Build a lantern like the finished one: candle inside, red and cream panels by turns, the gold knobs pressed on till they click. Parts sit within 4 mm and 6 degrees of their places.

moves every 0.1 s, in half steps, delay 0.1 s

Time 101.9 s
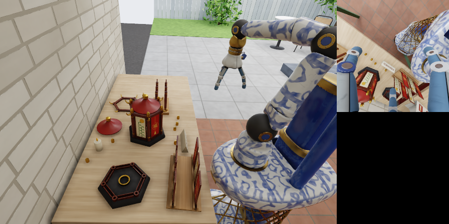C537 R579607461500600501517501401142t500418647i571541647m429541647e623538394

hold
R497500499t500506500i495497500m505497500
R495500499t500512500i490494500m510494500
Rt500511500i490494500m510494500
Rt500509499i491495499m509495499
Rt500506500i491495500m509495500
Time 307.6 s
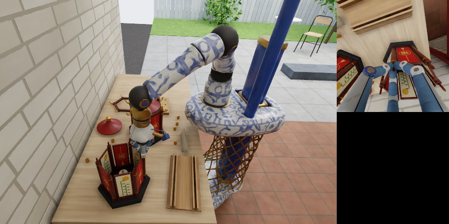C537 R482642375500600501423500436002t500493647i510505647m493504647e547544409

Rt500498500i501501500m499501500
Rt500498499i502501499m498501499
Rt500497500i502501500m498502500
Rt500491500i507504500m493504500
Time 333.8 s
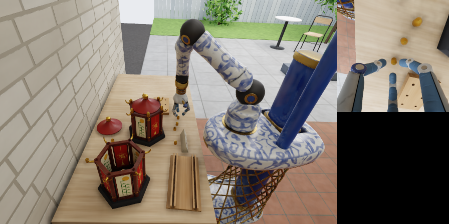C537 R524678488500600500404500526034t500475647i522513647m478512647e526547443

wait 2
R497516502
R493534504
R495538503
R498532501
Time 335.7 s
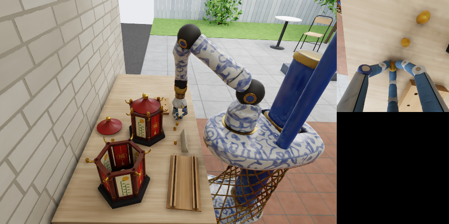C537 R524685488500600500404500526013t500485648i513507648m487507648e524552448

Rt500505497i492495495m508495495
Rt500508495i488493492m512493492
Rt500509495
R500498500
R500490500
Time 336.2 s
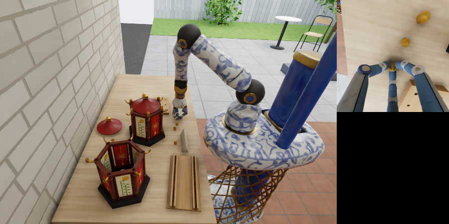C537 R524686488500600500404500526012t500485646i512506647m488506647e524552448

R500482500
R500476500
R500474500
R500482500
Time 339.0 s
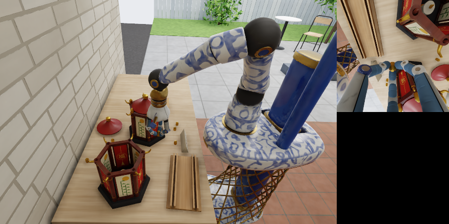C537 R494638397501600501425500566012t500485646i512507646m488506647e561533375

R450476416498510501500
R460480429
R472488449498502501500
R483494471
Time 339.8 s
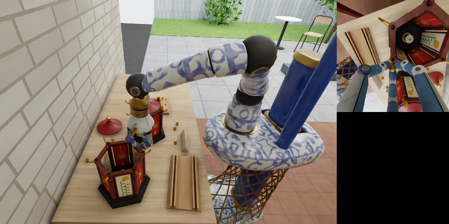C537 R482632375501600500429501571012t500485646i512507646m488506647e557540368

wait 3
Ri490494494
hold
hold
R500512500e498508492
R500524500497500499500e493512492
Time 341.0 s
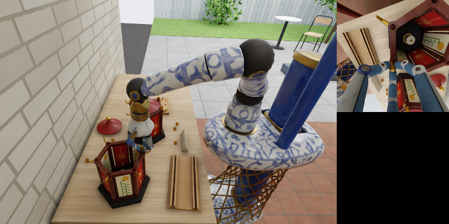C537 R482637375501600499429502571012t500485646i512507646m488507647e556542366

R500508500
hold
hold
Rt500506498i492495496m508495496
Rt500502499i497498499m503498499
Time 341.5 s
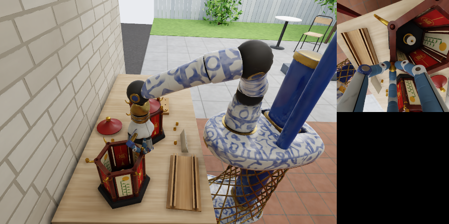C537 R482638375501600499429502571012t500485646i512507646m488507647e555543366

Rt500499500i501500500m499500500
Rt500499500i501501500m499501500
Rt500498500i501501500m499501500
Rt500498500i502501500m498501500
Rt500494500i506503500m494503500
Rt500496500i505503500
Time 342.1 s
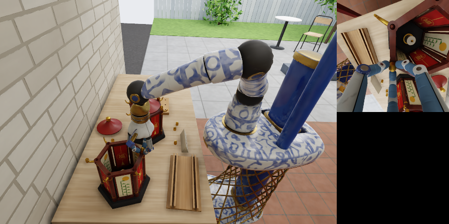C537 R482638375501600499429502571018t500482647i514508647m486508647e555543366

hold
hold
hold
hold
R500492500t500497500i503502500m498502500
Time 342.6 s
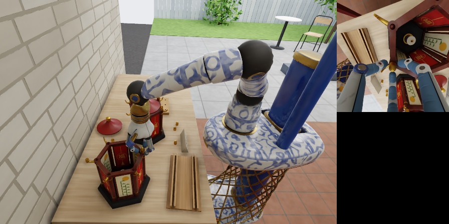C537 R482638375501600499429502571027t500479647i519510647m481510647e555543366

R500482500
R502470503t500497500
R505464509
R515472526
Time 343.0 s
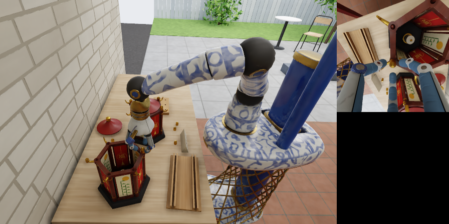C537 R482634375501600499429502571033t500475647i522512647m479512647e557541367

R527490542
R539506561
R549516573e517474520
R557524583
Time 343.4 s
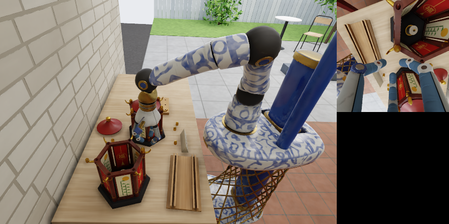C537 R488632385501600499429502571034t500475647i522512647m479512647e560536371

R560530585
R560534585
R560536585
R561538582
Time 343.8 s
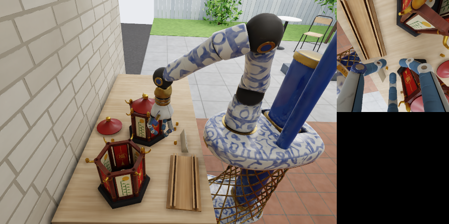C537 R502640406500600498429502571034t500475647i522512647m479512647e562528380

R561538582
R559540583e477492532
R557542583
R555544584
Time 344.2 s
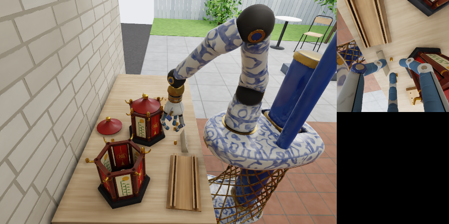C537 R515649423500600498429501571034t500475647i522512647m479512647e557526389

R550544587
R544546588502500499500
R536548591
R523550593e426532570
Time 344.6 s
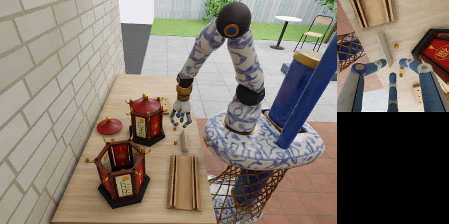C537 R523658439500600499429501571034t500475647i522512647m479512647e549527399

R514552594
R503554594503500501500
R492554591
R484548582
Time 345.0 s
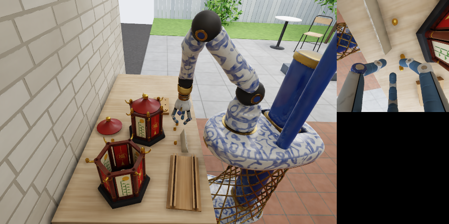C537 R525669459500600499430500571034t500475647i522512647m479512647e533535416

R481538565e457550545
R485526544e472536526
R489516525
R496508512
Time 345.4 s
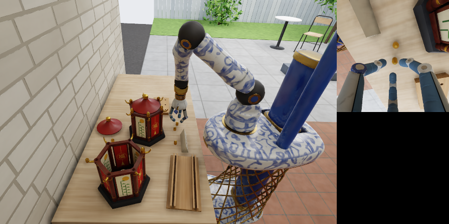C537 R522677472500600499429500571034t500475647i522512647m479512647e523546428

hold
hold
hold
hold
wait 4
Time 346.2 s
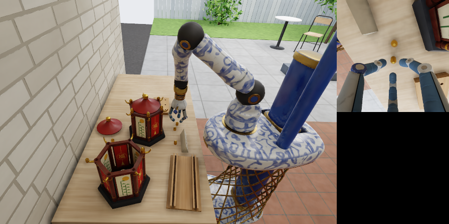C537 R522678473499600500430500571034t500475647i522512647m479512647e523546428

R497518499
R495536499
R497540499
R500534500
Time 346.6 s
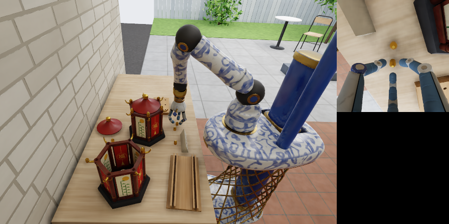C537 R521684473499600500430500571034t500475647i522512647m479512647e520550431

R501520502
R500506500500500500500
hold
hold
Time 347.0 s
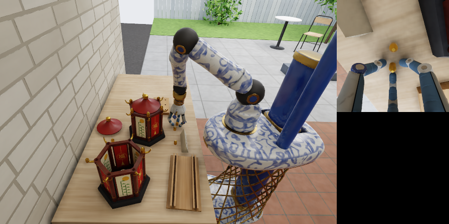C537 R521686473499600500430500571034t500475647i522512647m479512647e519552433

Rt500503500i497498500m503498500
Rt500505500i495497500m505497500
Rt500505500i495497500m505497500
Rt500505500i495497499m506497499
Rt500505500i495497499m506497499
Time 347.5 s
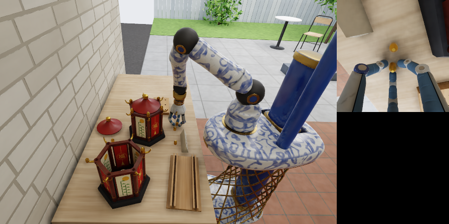C537 R521686473499600500430500571022t500481647i517509647m484509647e519552433

Rt500505500i495497500m505497500
Rt500505500i496498500m504497500
Rt500501500i496498500m500499500
Rt500503498i496498497m504497497
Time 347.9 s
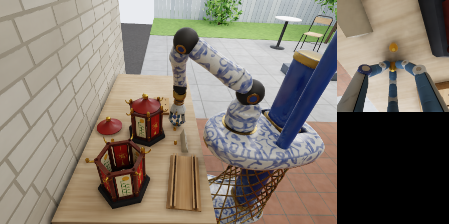C537 R521686473499600500430500571014t500484647i513508647m488507647e519552433

Rt500506497i492496496m509495495
Rt500509495i490494494m513494493
R500492500t500509496m512494494
R500482500m511494494
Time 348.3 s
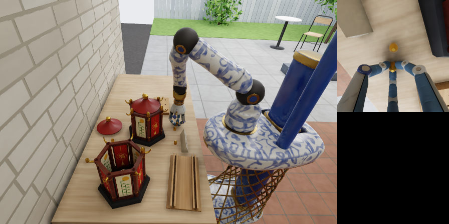C537 R521686473499600500430500571012t500485646i512507646m489507646e520552433

R500474500
R500474500
R500482500
hold
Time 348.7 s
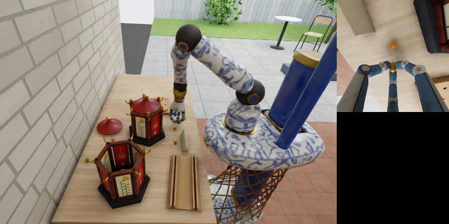C537 R521681473499600500430499571012t500485646i512507646m489507646e521549431

hold
hold
R497492490500498500500
R495482475500494500500
R495464452500486500500
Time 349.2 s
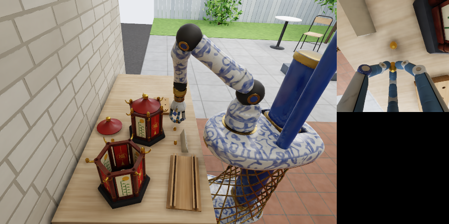C537 R520680471499600500429500570012t500485646i512507646m489507646e523546428

R498448434499480498500
R503438419499474498500
R508436412500472500500e567440420
R508436409500470500500
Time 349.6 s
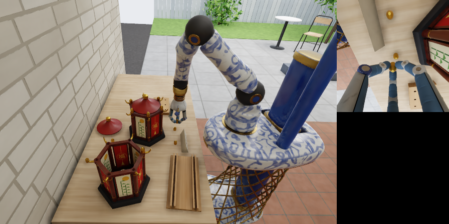C537 R520668456500600500419500558012t500485646i512507646m489507646e534534413

R506438408499468498500
R498440408499468498500
R493440406499466498500
R488444402499466498500
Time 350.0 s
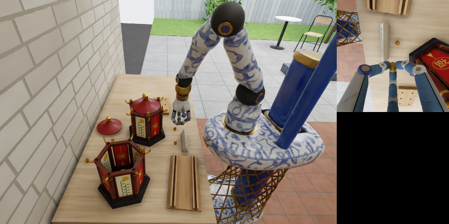C537 R521655437500600500407500537012t500485646i512507646m489507646e553524400

R481448402499466498500i491493494
R474450402497466499500
R469452402497466499500
R463458403499466498500e532500476
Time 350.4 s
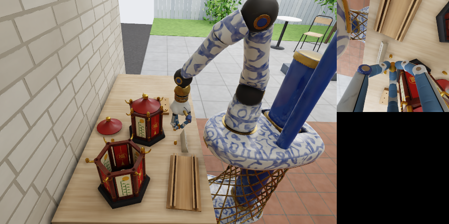C537 R518645418500600500401500516012t500485646i512507646m489507646e566520396

R457462405499468498500e517506471
R451464403497468499500e505510469
R449468407497470499500
R443474406497472499500
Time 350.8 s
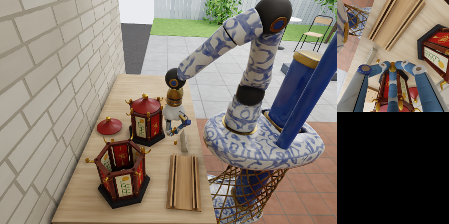C537 R509636398501600500400501492012t500485646i512507646m489507646e570521390

R440478408497476499500
R437482410498484501500
R432486410
R429494412e461550446
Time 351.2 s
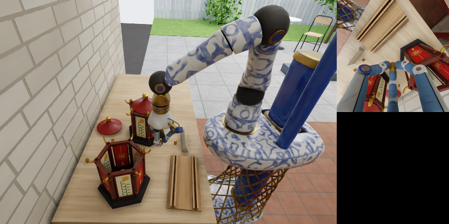C537 R497631378502600500403502475012t500485646i512507646m489507646e566527381

R426498416e456556450
R431504427e453554461
R442508442e457548472
R459510462
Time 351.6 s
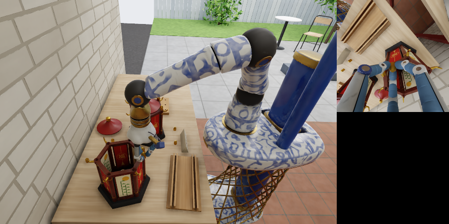C537 R482630360502600500403502474012t500485646i512507646m489507646e556538371

R473510479
R488506491
hold
hold
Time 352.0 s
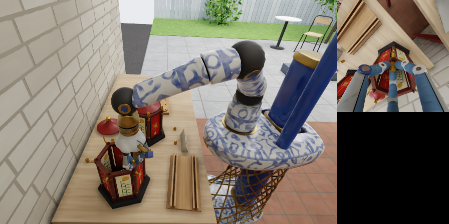C537 R476632354502600499403502475012t500485646i512507646m489507646e551544368

hold
hold
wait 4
R501510502501498502500
R502518503
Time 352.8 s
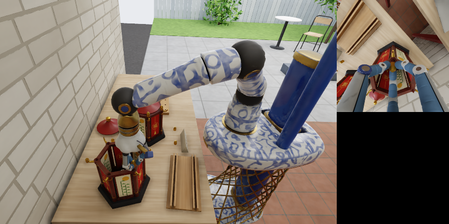C537 R476632354502600499403501475012t500485646i512507646m489507646e552544368

R501520502501498502500
R499516503
R500516500
R500514500
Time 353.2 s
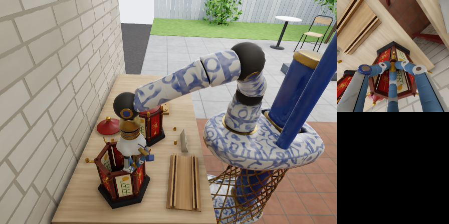C537 R476637355501600500404501473012t500485646i512507646m489507646e551545367

R500508500
Ri491495495
hold
hold
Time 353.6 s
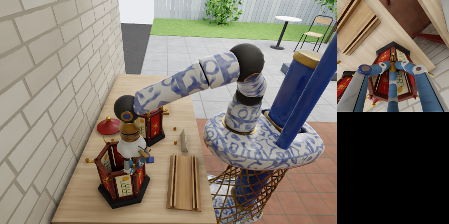C537 R476638355500600500404500473012t500485646i512507646m489507646e551545367

Rt500504498i495497498m505497497
Rt500499500i500499500m501500500
Ri501500500m499500500
Rt500499500i501501500m499501500
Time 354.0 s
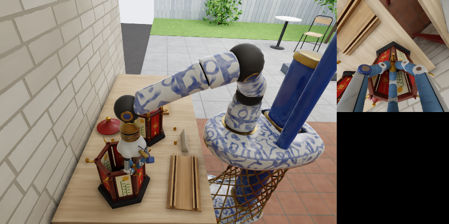C537 R476638355500600500404500473014t500484646i513507646m488507646e551545367

Rt500498500i502501500m498501500
Rt500497500i502501500m498501500
Rt500495500i505503500m494503500
hold
hold
